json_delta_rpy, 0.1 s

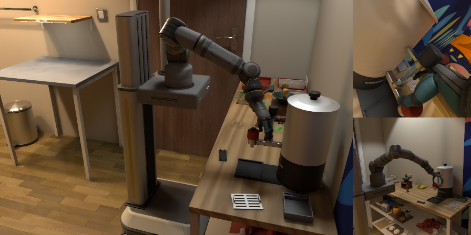R 475 -342 166, 10 1 -99, 41 -91 3, 55, tips 15 6 104, 20 74 105, 6 74 105. Base. Camera 485 -1323 661, -28 86 -42, 95 31 -1

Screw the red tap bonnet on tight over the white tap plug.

{"arm": {"position": {"x": -5.4, "y": 2.8, "z": 0.3}, "rotation": {"roll": -0.6, "pitch": 0.6, "yaw": 3.5}, "grip": 0.65, "index": {"index_x": 0.0, "index_y": -1.9, "index_z": 0.0}}}
